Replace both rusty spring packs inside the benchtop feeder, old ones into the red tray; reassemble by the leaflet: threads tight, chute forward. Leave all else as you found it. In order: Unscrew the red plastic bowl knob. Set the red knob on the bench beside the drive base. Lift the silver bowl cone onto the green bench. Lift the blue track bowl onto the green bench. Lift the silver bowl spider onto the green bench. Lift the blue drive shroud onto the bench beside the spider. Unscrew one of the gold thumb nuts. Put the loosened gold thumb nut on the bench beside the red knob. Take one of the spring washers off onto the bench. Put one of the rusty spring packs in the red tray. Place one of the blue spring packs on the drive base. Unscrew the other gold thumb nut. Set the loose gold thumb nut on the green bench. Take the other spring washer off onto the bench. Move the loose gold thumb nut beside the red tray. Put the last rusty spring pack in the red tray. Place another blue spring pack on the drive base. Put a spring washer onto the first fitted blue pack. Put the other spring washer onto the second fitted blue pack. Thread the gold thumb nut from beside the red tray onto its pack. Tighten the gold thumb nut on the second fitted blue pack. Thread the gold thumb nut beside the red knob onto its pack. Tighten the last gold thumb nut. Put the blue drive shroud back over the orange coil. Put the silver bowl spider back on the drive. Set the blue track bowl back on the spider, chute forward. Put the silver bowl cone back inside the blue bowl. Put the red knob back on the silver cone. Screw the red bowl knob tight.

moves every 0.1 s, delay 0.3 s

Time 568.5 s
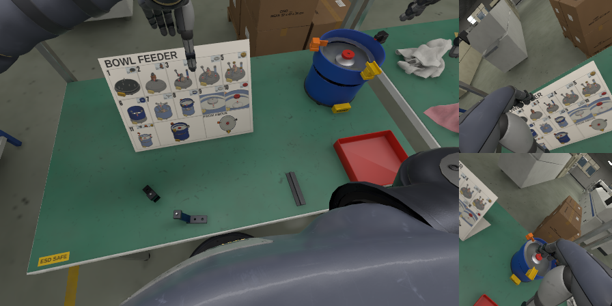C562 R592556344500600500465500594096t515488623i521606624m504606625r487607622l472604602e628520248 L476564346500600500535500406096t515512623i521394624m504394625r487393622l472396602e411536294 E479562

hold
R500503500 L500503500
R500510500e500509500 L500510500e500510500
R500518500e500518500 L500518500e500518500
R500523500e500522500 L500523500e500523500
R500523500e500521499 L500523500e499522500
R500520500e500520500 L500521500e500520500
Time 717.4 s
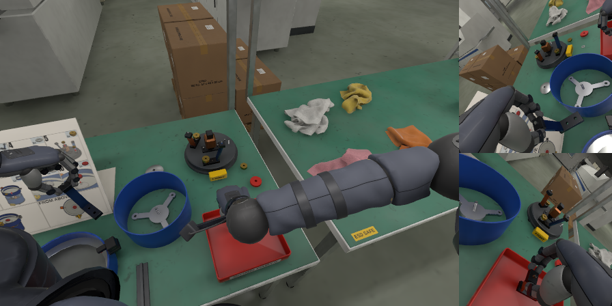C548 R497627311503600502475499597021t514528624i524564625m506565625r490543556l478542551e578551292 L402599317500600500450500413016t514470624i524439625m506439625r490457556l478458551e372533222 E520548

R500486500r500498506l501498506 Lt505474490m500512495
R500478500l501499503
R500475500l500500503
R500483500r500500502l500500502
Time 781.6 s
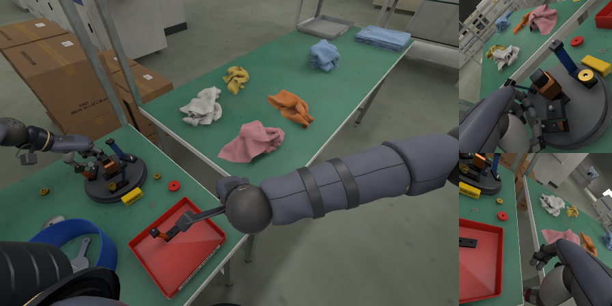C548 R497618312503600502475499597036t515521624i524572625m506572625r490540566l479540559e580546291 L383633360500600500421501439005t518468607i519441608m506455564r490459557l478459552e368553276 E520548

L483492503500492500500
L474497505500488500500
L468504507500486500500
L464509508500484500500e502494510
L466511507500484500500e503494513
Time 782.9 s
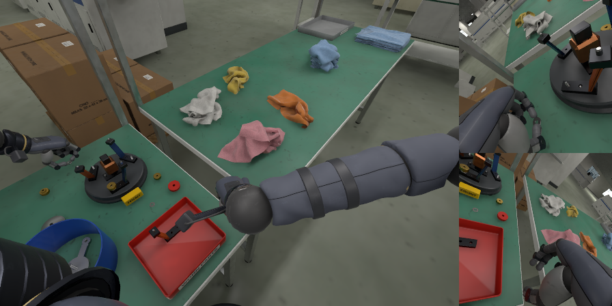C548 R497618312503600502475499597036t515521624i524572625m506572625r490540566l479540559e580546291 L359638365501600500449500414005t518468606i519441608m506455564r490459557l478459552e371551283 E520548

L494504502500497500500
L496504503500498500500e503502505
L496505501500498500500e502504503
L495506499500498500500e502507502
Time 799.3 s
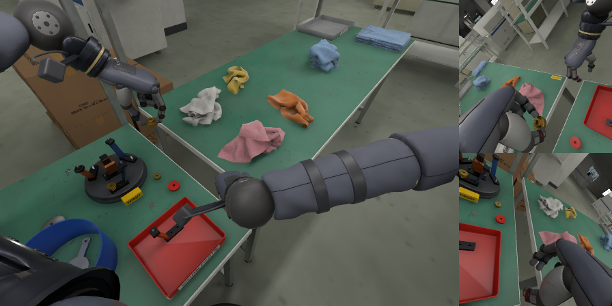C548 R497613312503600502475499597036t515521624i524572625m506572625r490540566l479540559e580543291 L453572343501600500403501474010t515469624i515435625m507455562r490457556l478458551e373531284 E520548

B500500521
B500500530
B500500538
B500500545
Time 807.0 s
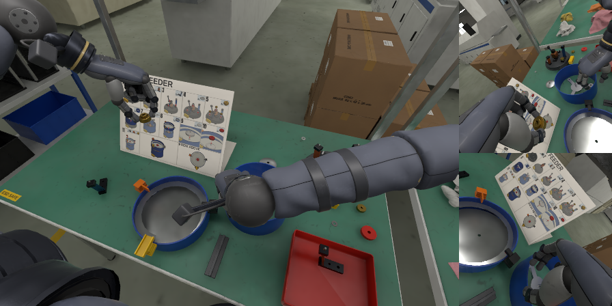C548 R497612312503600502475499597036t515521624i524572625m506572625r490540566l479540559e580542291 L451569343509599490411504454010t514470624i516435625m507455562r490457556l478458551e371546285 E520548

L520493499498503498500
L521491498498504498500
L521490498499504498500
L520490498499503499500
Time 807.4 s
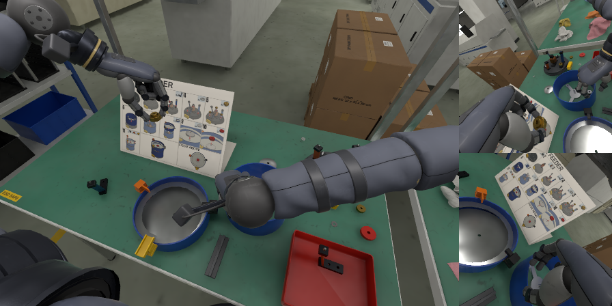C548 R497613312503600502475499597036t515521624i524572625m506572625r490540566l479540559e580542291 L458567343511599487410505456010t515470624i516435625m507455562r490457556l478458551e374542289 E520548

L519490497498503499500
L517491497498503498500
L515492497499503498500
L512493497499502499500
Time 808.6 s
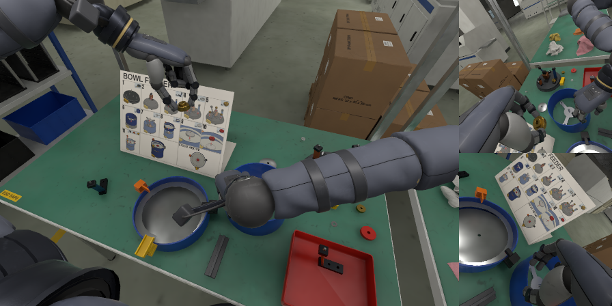C548 R497613312503600502475499597036t515521624i524572625m506572625r490540566l479540559e580542291 L474559340514597482406507465010t515470624i516435625m507455562r490457556l478458551e381531298 E520548

hold
hold
Lt504484495
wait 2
Ri499501501
Rt500493501i498509502m499491495 Lt500484495
Rt500482502i496521502m499478480
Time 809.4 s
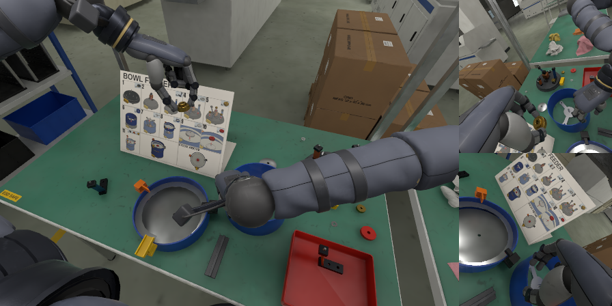C548 R497613312503600502475499597036t515521624i524572625m506572625r490540566l479540559e580542291 L474559340514597482406507465010t517470624i516435625m507455562r490457556l478458551e381531298 E520548

Rt500472500i493528499m500472461
Rt500473498i494524497m500481461
Ri498513497m500493471
Ri498505498m501499489
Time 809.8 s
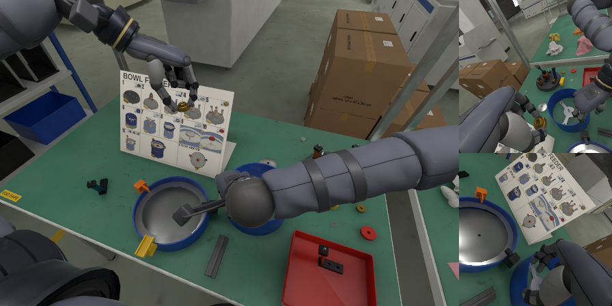C548 R497613312503600502475499597047t515510626i521587628m506556612r490540566l479540559e580542291 L474559340514597482406507465010t516470624i516435625m507455562r490457556l478458551e381531298 E520548

Rm501500495
Rm501501497
R503492500499501502500t500501501i499500500 L494503496501499501500
R509477501498503508500 L481510490502496503500
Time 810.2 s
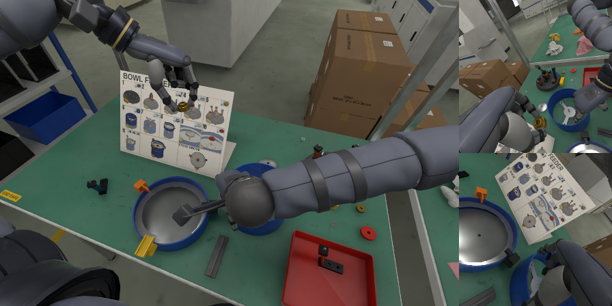C548 R497613312503600502475499597071t515488623i517604624m506543577r490540566l479540559e580542291 L474559340514597482406507465010t516469624i516435625m507455562r490457556l478458551e381531298 E520548

R517467501496507515500t500507502i499497501 L471516485503494504500
R526466501493511522500t500516504i500488503m500500498r500500498l500500499 L468518483504493504500
R532471502490513528500t500506501i500495501m500499500r500499500l500500501e563510460 L469518483505493504500
R535477503489513530500t500502501r500499500 L470517484505494505500
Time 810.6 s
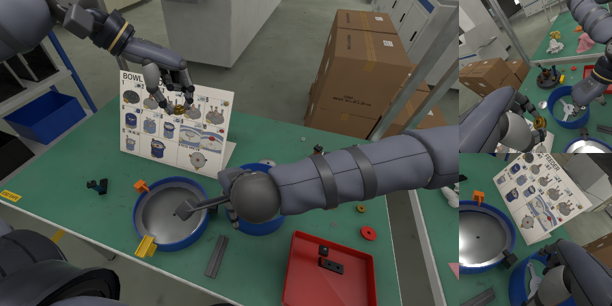C548 R500606312495600500478499598070t515489623i515603625m506544574r490540566l479540559e590541286 L468562337512598484408505462010t516469624i516435625m507455562r490457556l478458551e376537292 E520548

R535481503488514530500t500506501i500494501m500500498r500500499l500500499 L469517484504494505500
R534485503488514529500t500500499i500498499m500501500r500501500l500499500 L468518484504493505500
R532487503487514529500t500505499m500500501 L467518484504493505500
R532489502487514529500t500502498r500500501 L467518484504494505500e498533465
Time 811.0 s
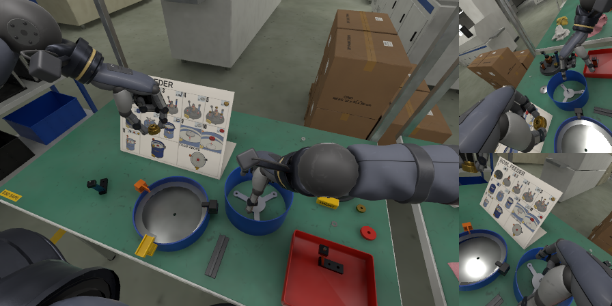C548 R511594313455589491496508600058t515497625i515597626m507543574r490540566l479539560e615547268 L454570331507599492412503453010t516469624i516435625m507455562r490457556l478458551e369553279 E520548

R533491502486514528500t500506499i500498500 L475514487503495504500
R533492502486513528500t500502499i500495500 L488507493
R532493502485514528500t500504500i500489500 L497502499
R531494502484514527500t500504500i500496500 L500500501
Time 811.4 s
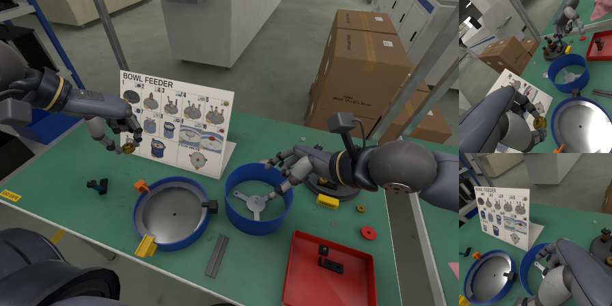C548 R524588314420560490510528595050t515503625i515594625m506543575r490540566l478538560e628555246 L440578325501600499417501444010t516469624i516435625m507455562r490457556l478458551e368568264 E520548

R530494501484514527500t500505500i500496500
R529495500483513527500t500504500i500495500
R529496500482513526500t500504500i500496500
R528496500482514526500t500504500i500496500
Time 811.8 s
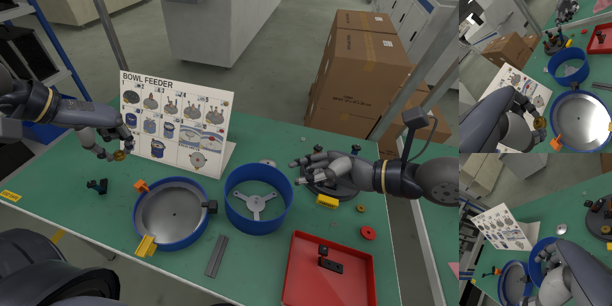C548 R537583315402521500512554584041t515508624i515586626m506543575r490540566l478538560e633560229 L438579324500600499418500443010t516469624i516435625m507455562r490457556l478458551e368569264 E520548

R528496500482514526500i500496500
R528496499481514525500t500503500i500496500
R527496499480514525500
R526496499480513524500t501511499i501489499m500500498r500500498l501501499
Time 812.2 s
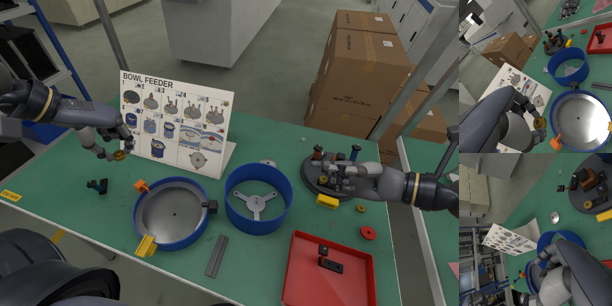C548 R550580316403485520502576565034t515513624i515581626m506543575r490540566l478538560e634564217 L438579324500600499418500443010t516469624i516435625m507455562r490457556l478458551e368569264 E520548

R524497499482512522500t500502500i500497500m500500499r500501500l501501500
R520499499484511518500i500502500r500500501
R514500499488508513500m500500501r500500501e499500488
Rt500498500
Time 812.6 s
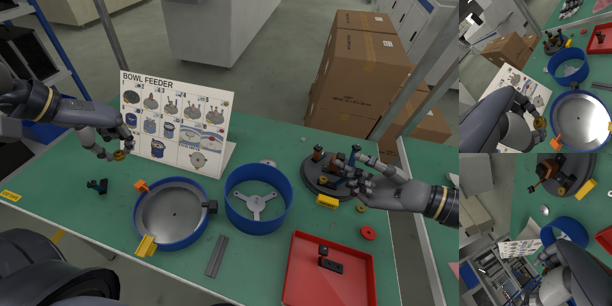C548 R562577316420462546482589542024t515519624i516573625m507543574r490540565l479539559e634563208 L438579324500600499418500443010t516469624i516435625m507455562r490457556l478458551e368569264 E520548

R501501500
R500500501
hold
hold
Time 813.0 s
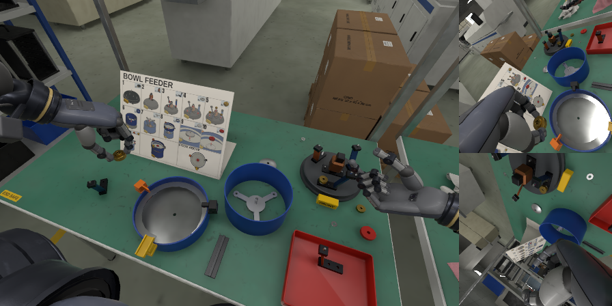C548 R568577317431458559472591532029t515517624i515577625m507543574r490540566l479539559e634563205 L438579324500600499418500443010t516469624i516435625m507455562r490457556l478458551e368569264 E520548

Lt500484495
R499500500
hold
hold
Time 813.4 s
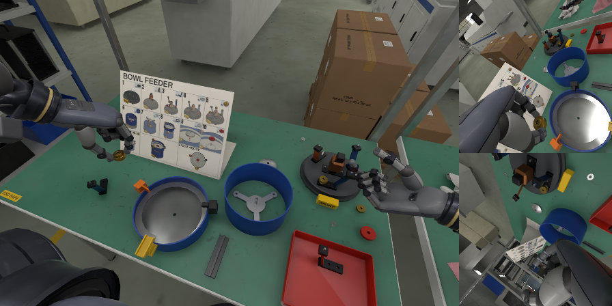C548 R568577317431458559472591532029t515517624i515578625m507543574r490540566l479539559e634563205 L438579324500600499418500443010t516469624i516435625m507455562r490457556l478458551e368569264 E520548

hold
Le501504502
Le504511506
Le506516508
Le507517509
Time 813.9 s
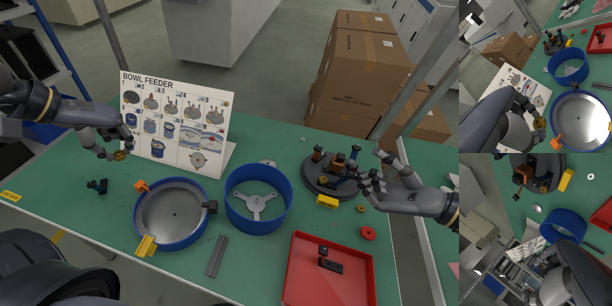C548 R567577317431458559472591532029t515516624i515578625m507543574r490540566l479539559e634563205 L438579324500600499418500443009t515469624i516435625m507455562r490457556l478458551e368570264 E520548

Le508518509
Le509518510
R500499500500500501500 Le511519512
L500500500e512520513
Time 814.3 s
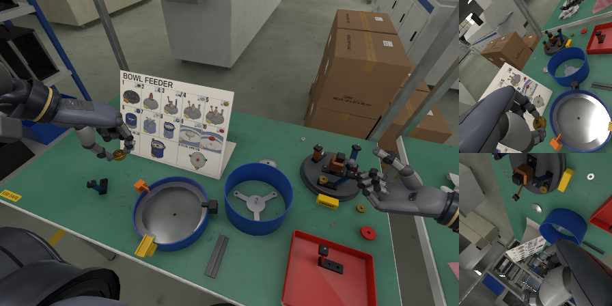C548 R567577317431458559472591532029t515516624i515578625m507543574r490540566l479539559e634563205 L438579324500600499418500443009t515469624i516435625m507455562r490457556l478458551e371577268 E520548

R500500500 Le513520513
Le515519514
Le517520515
Le518520517
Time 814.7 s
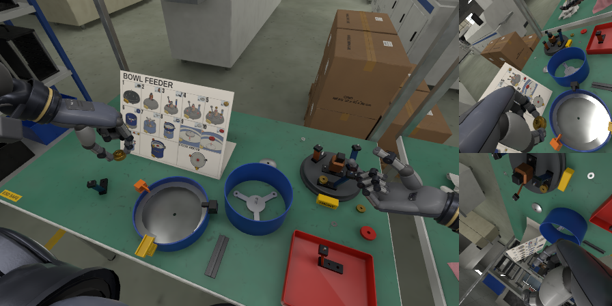C548 R567577317431457559471590532029t515516624i515578625m507543574r490540566l479539559e634563205 L438579324500600500418500443009t515469624i516435625m507455562r490457556l478458551e377585273 E520548

Le520518518
L506490500499500500500e511502521
L514476501497499498500
L529470502493498495500
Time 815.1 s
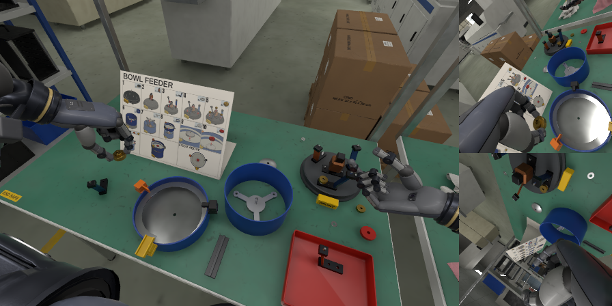C548 R567577317431457559471590532029t515516624i515578625m507543574r490540566l479539559e634563205 L438579324500600499418500443009t515469624i516435625m507455562r490457556l478458551e384594280 E520548

L546472503490498492500
L552479503489498491500
L550487502489497490500e496461518
L548491502489496490500e509482525
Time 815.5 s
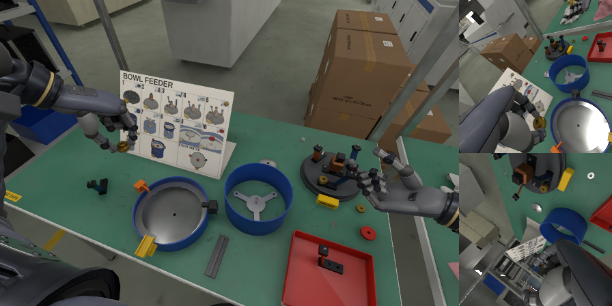C548 R568577317431457559471590532029t515516624i515578625m507543574r490540566l479539559e634563205 L448569324505600492418499442009t515469624i516435625m507455562r490457556l478458551e381578290 E520548

R499500500 L553493503489496488500e527504536
L561495504488497487500e542518543
R501500500 L566497504487497487500
L566499503487496487500
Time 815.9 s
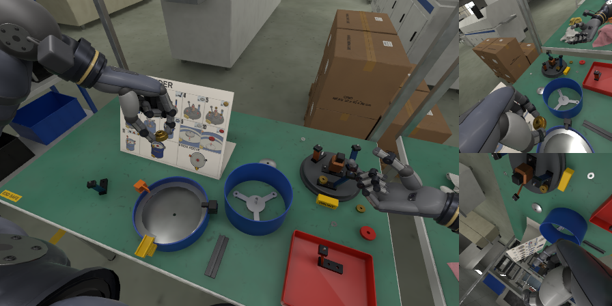C548 R567577317431457559471590532029t515516624i515578625m507543574r490540566l479539559e634563206 L469564325518596477421500438009t515469624i516435625m507455562r490457556l478458551e385568302 E520548

L565500502487496486500
L564502501487497486500t503484495
R499500500 L564504502488496486500
L565505503488496486500
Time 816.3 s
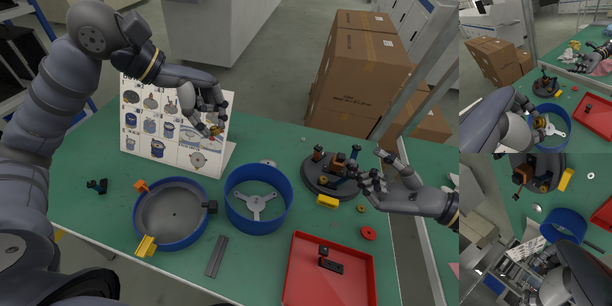C548 R567577317431457559471590532029t515516624i515578625m507543574r490540566l479539559e633563205 L497562325536584460425501434009t515469624i516435625m507455562r490457556l478458551e405577317 E520548

L565507502488496486500
L564509501488496486500
L561511501489496486500
L555512501490496487500
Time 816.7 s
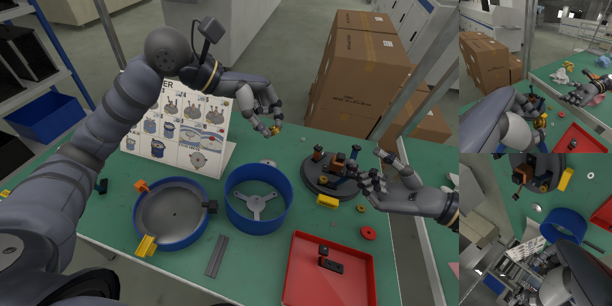C548 R567577317431457559471590532029t515516624i515578625m507543574r490540566l479539559e634563205 L526563326553567448428503431010t516469624i516435625m507455562r490457556l478458551e425587322 E520548

L542514501492497490500
L529513500495498493500
L514508500497498496500
L504503500
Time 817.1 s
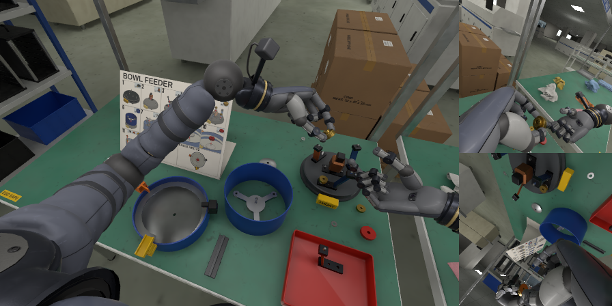C548 R567577317431457559471590532029t515516624i515578625m507543574r490540566l479539559e633563205 L551567326566547441432504427010t516469624i516435625m507455562r490457556l478458551e442596319 E520548

hold
hold
hold
hold
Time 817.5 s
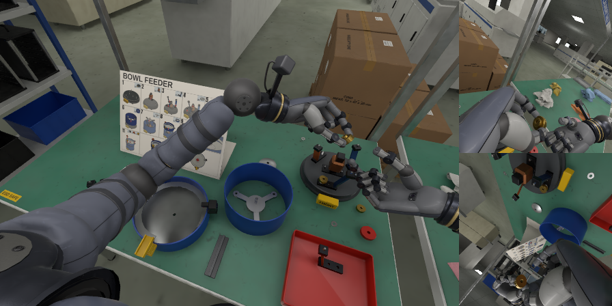C548 R567577317431457559471590532029t515516624i515578625m507543574r490540566l479539559e634563205 L557570326569542441433504426010t516469624i516435625m507455562r490457556l478458551e444599317 E520548

L500499500
L500499501
hold
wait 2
R495496505500500499500
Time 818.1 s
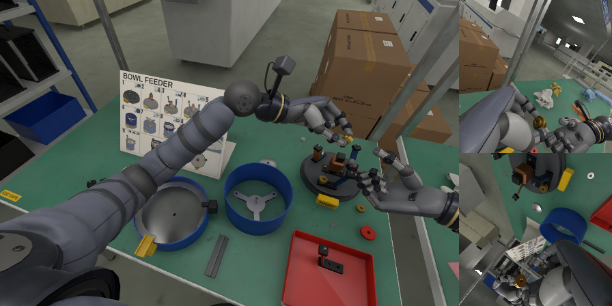C548 R567577317431457559471590532029t515516624i515578625m507543574r490540566l479539559e634563205 L557570326569542441433504425010t516469624i516435625m507455562r490457556l478458551e445599317 E520548

R489493510499499499500
R487491512
R488493511499499499500
R493495507
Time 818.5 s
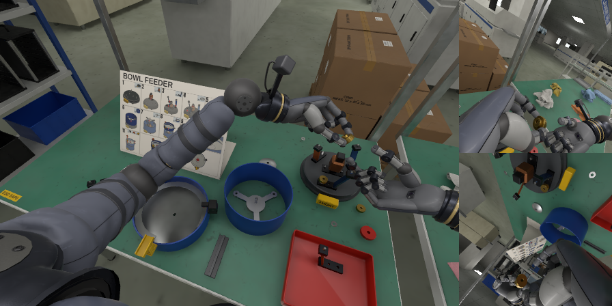C548 R565575319431458559472591531029t515516624i515578625m507543574r490540566l479539559e634563208 L557570327569542441433504425010t516469624i516435625m507455562r490457556l478458551e445599317 E520548

hold
hold
R500500499 Lt501484495
R499500500
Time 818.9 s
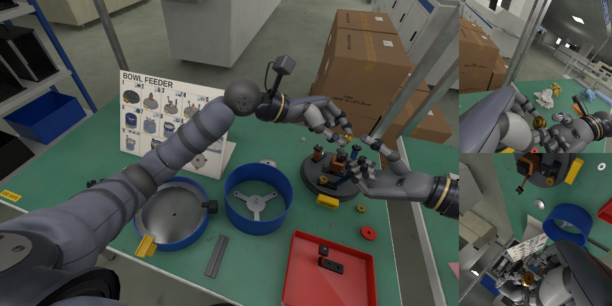C548 R562573322430459558472591530029t515516624i515578625m507543574r490540566l479539559e634563213 L557570326569542441433504425010t516469624i516435625m507455562r490457556l478458551e445599317 E520548

R496498502501500501500
R493496504
R492496505
R493496506
R496497504
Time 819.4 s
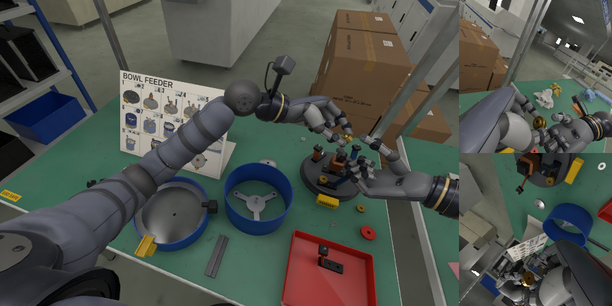C548 R561573322430458558471591531029t515516624i515578625m507543574r490540566l479539559e634563214 L557570326569542441433504425010t516469624i516435625m507455562r490457556l478458551e445599317 E520548

hold
R500500499
Rt500505500i500496500
Rt500506500i500495500
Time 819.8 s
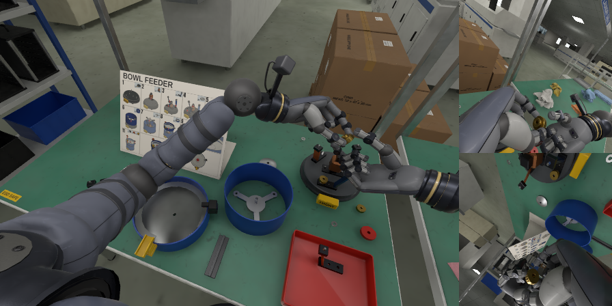C548 R559571324430458558471591531029t515516624i515578625m507543574r490540566l479539559e634563217 L557570326569542441433504425010t516469624i516435625m507455562r490457556l478458551e445599317 E520548

Ri500495500
Rt500504500i500495500
Rt500504500i500495500
Ri500495500
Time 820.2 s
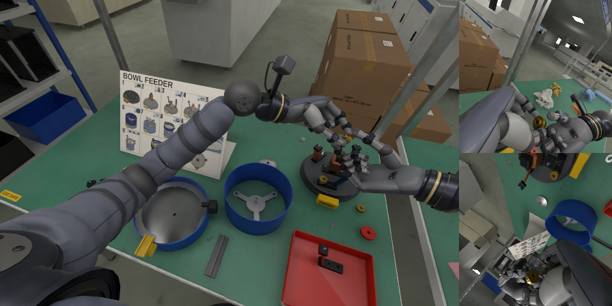C548 R559571324430458558471591531023t515521624i515574625m507543574r490540566l479539559e634563216 L557570326569542441433504425010t516469624i516435625m507455562r490457556l478458551e445599317 E520548

Rt500504500i500495500
Rt500504500i500495500
Rt500504500i500495500
Rt500499500i500495500
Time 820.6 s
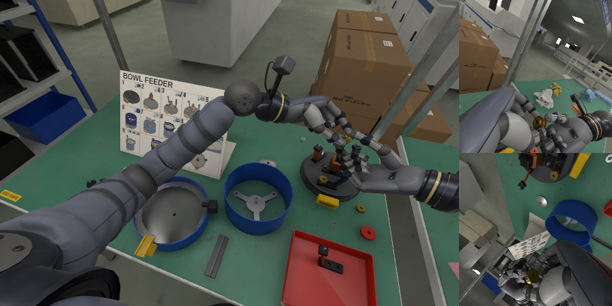C548 R559572324430458558471591531016t515525624i515568626m507543574r490540566l479539559e634563216 L557570326569542441433504425010t516469624i516435625m507455562r490457556l478458551e445599317 E520548

Rt500503499i500496499
Rt500510497i501490496m500500498r500500498l500500498
Rt501518495i502485494m500500497r500500497
Rt502518495i503484495m500500497l500500497
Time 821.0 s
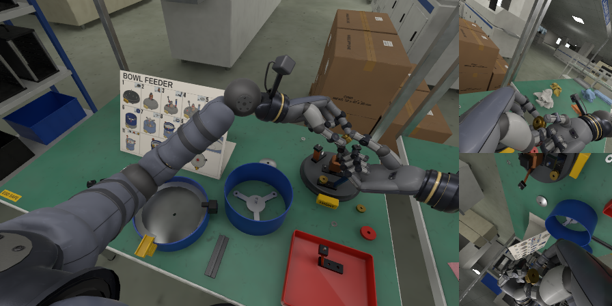C548 R559572324430458558471591531013t515526624i515564626m507543574r490540566l479539559e634563216 L557570326569542441433504425009t516469624i516435625m507455562r490457556l478458551e445599317 E520548

R500500500m500500497r500500497
Rm500500497r500500497l501501498
Rt502513497i502487496m500500497l501501498
Rt501508498i500492497m500500497r500500497l501501498
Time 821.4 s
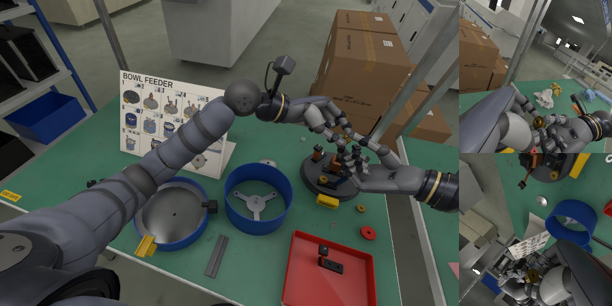C548 R559572324430458558471591531010t515529624i516563625m507543571r490540563l479540557e634563217 L557570326569542441434504425009t515469624i516435625m507455562r490457556l478458551e445599317 E520548

Rt501506499i500494498m500500497l500500498
Rm500500497r500501497l500500498 Lt501488497i501512497
Rm500500497l500500498 L499499500t500496499i500504499
Rm500501498 Lt500501500i500499500
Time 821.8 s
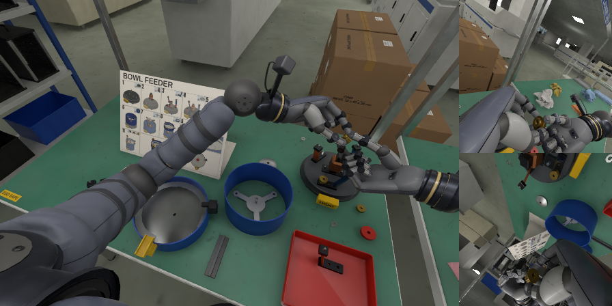C548 R559572324430458558471591531011t515528624i515564625m507544567r490540560l479541554e634563217 L557570326569542441433504425009t515469624i516435625m507455562r490457556l478458551e445599317 E520548

Lt500502500i501498500
Rt501508498i501493498m500501499r499501499l500501499 Lt500503500i501497500
Rt501509498i501492498m500501499 Lt500504500i500497500
Ri501491498 L498499502t500508500i499494500m500501505r500502504l500501501
